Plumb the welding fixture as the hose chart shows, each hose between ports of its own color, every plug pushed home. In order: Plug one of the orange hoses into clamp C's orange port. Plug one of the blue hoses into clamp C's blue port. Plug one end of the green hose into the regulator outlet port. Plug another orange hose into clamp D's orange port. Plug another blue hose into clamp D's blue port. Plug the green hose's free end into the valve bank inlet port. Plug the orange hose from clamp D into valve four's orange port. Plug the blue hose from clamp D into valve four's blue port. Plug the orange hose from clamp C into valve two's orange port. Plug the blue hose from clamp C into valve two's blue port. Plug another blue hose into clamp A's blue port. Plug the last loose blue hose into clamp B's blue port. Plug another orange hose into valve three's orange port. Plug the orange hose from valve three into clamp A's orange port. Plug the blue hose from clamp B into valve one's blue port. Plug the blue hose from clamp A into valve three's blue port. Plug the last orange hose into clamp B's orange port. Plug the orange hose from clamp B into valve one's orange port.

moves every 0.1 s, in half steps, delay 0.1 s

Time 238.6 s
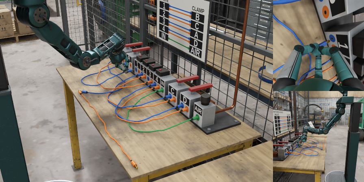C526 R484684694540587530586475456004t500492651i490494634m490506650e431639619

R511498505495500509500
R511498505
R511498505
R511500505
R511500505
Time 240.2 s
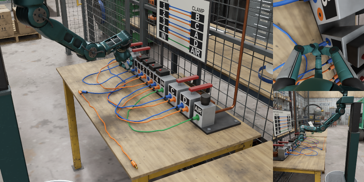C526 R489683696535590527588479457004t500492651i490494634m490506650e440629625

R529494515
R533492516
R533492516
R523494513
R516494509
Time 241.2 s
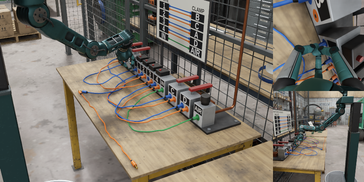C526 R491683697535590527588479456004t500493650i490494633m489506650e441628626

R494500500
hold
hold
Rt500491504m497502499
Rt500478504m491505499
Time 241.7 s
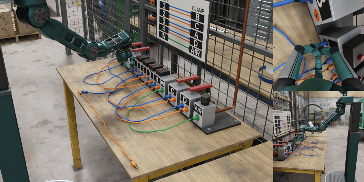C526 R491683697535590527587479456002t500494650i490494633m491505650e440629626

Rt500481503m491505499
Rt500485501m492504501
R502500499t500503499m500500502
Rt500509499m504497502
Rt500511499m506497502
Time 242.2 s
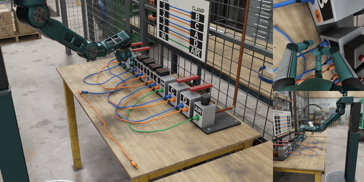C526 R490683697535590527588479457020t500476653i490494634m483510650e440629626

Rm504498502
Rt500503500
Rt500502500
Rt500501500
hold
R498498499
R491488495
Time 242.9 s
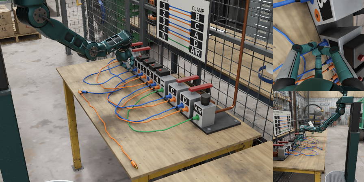C526 R490683697535590527588479457010t500486653i490494634m487507652e440629626

R480478490500504500500
R465472484500512500500
R454472478500518500500
R450478477498524499500
R452486478500526500500
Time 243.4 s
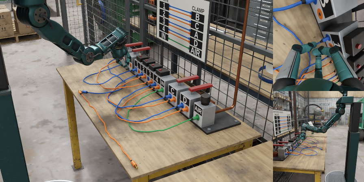C526 R484678694537590525584479450010t500486653i490494634m487507652e434636622

R460490480499524502500
R467492484499520502500
R476492489500514500500
R483494493500510500500
R490496497
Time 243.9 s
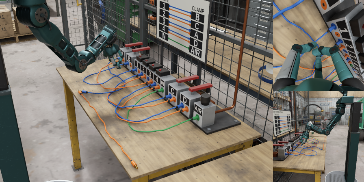C526 R473674689541590517573479434010t500486653i490494634m487507652e425643618

R496498499
hold
hold
hold
R500492500e500492500
R500480500e500480500
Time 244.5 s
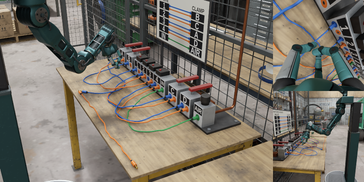C526 R472674688541590516571479433010t500486653i490494634m487507652e425643618

R500468500e500468500
R500458500e499460502
R500448500e501456504
R500448500e501456504
R500456500e499458502
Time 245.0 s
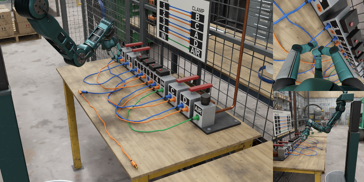C526 R472663688541590516571479433010t500486653i490494634m487507652e425635618

R500460500e500458500
R500460500e500458500
R500460500e500458500
R500460500e498458499
R500458500e500458500
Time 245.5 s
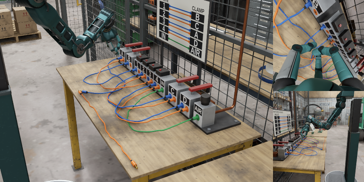C526 R472651688541590516571479433010t500486653i490494634m487507652e425623619

R500460500e500460500
R500460500e500460500
R500460500e498460499
R500460500e498460499
R501466498e499462498
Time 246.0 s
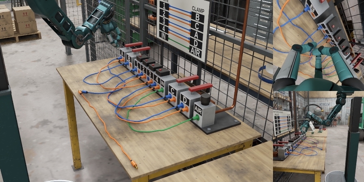C526 R472640688541590516571479433010t500486653i490494634m487507652e425612619

R501478498e497468497
R500490500
hold
hold
B504500500
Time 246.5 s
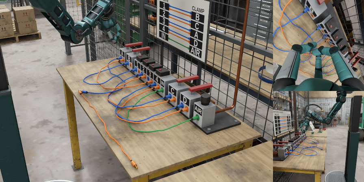C526 R472637688541590516571479433010t500486653i490494634m487507652e425606618

B513500500
B521500500
R508504502 B520500500
B511500500
hold
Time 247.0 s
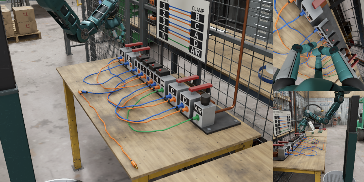C526 R480637692541590516571479433010t500486653i490494634m487507652e431606621

R489492495501500498500
hold
hold
hold
hold
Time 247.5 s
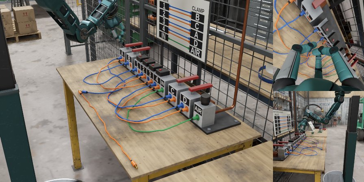C526 R478636691542590516571479433010t500486653i490494634m487507652e432606621

hold
R496498499
hold
R495500496
R486512490500504500500
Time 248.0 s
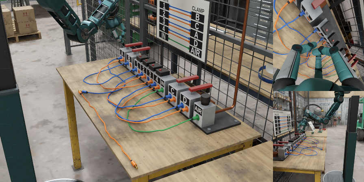C526 R479636691541590516571479433010t500486653i490494634m487507652e432606621

R473526480501506498500
R453538468501510498500
R437546459501512496500
R427550452501514496500
R425554449499514496500
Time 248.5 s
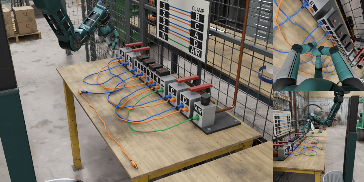C526 R468645683544589513565478427010t500486653i490494634m487507652e422613613

R425556451499516496500
R427558452501516496500
R425558449501516496500
R425556449499514496500
R425556449499514496500
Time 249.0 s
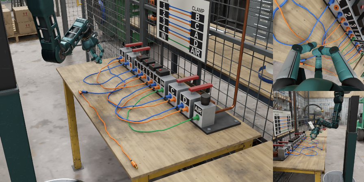C526 R447660670549587506553476418010t500486653i490494634m487507652e407621593

R423556450501516496500
R423558450501516496500
R429556452499514498500
R436554456499512498500
R442548462501512498500
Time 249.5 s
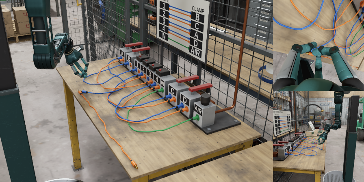C526 R427675656553585499540474412010t500486653i490494634m487507652e402621576

R455540470501510498500
R467532478
R481522488500504500500
R491512495
R498506499
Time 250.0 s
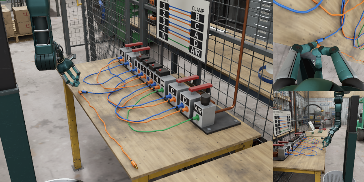C526 R418684650554584495534473410010t500486653i490494634m487507652e403621572

hold
hold
hold
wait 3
R512502495500504500500
R523506492500510500500
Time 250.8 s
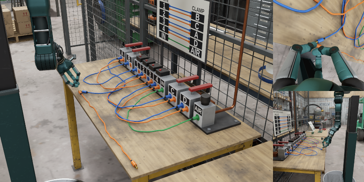C526 R418685650554584495534473410010t500486653i490494634m487507652e403621572

R532510489498514499500
R537514488498516499500
R539518488500516500500
R537522488500516500500
R532528489500514500500
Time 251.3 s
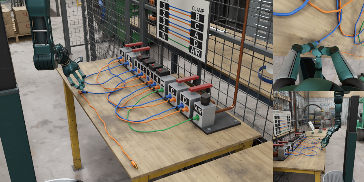C526 R427688647553584488522473406010t500486653i490494634m487507652e402621573

R526532491500510500500
R516526494500506500500
R507516498
R501508498
R499508498i501501502
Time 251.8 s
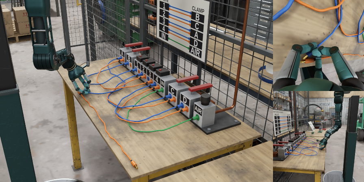C526 R432694645551584484514473405009t500487652i490494633m488507652e402621575

Rt500498501i501501503
Rt500497501i501501504m501500500
Rt500508499i501501505m510494497
Rt500523488i502501506m519489488
Rt500521489i502501506
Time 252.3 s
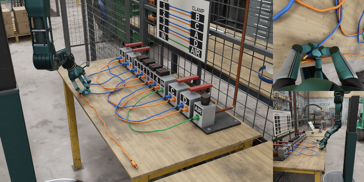C526 R432694645551584484515473405007t500488652i491495633m489506652e402621575

Rt500517490m516490488
Rm515491489
Rm515491489
Rm515491489
hold
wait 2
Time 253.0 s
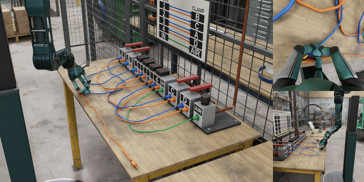C526 R432694645551584484515473405004t500492652i491495634m490506652e402621575

R502502494494500500500
R502494494489498501500
R504492495489488503500
R505492497491478504500i501501499
R506492493490472507500
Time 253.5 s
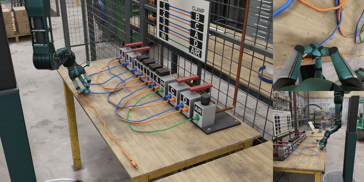C526 R432693644550584482521468408004t500492652i490494635m491505651e401621575

R505492491487470509500
R505492491486468511500
R507492492486466511500
R507494492487466509500
R507494492488466507500
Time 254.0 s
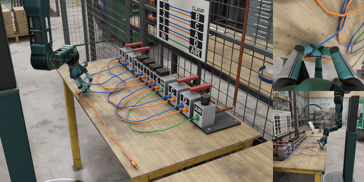C526 R434691642548587487550461422003t500492651i491495633m491505651e400621573

R508494488488466507500
R508494488486464504500
R508494486487464502500
R510494486491464504500
R509494484493464504500
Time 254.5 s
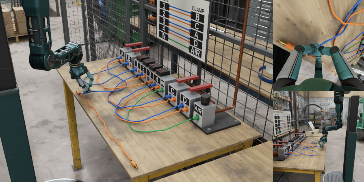C526 R436689639547588492573456448003t500492651i490494633m490505651e399621573

R509496482495464503500
R510496480497464503500
R511496482497464503500
R511496482498462501500
R510498480500462500500
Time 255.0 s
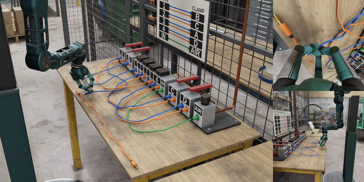C526 R439688635545589505588457477003t500493651i490494633m490506651e396621571

R510498480500464500500
R512498481501464498500
R512500481501462498500
R510500480501462498500
R512500481502464499500
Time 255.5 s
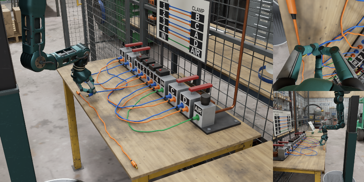C526 R441688630540589522590457509003t500493651i490494633m490506651e392620569

R512500481503464497500
R512502481505462497500
R511502482504462499500
R512502481504464499500
R512502481507464498500
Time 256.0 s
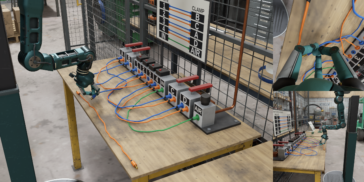C526 R444688625531587538581455537003t500493651i490494633m490506651e388620571

R511502482509464498500
R511502482508462500500
R513504483506462502500
R513504485505464504500
R513504485507464506500
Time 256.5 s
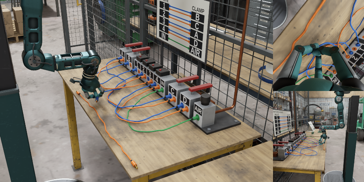C526 R447688620515584553565452559003t500493651i490494633m490506651e389620576

R513504485506464508500
R515506486504464509500
R514506487501464511500
R514506489497464510500
R514506489494464507500
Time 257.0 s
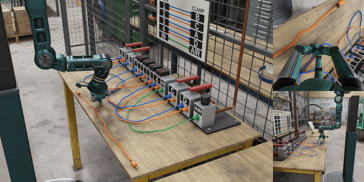C526 R450690616489581557546454576003t500493651i490494633m490506651e400622581

R511508491494464507500
R511508491494464507500
R510508493492466506500
R510506495493470504500
R507506496494476505500
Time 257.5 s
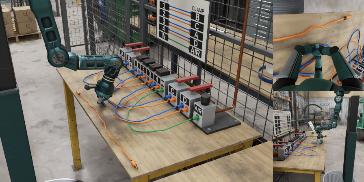C526 R452692614467583545522461589003t500493651i490494633m490506651e413621585

R507506496494484505500
R505506497495490503500
R504506499496496501500
R502504499
hold
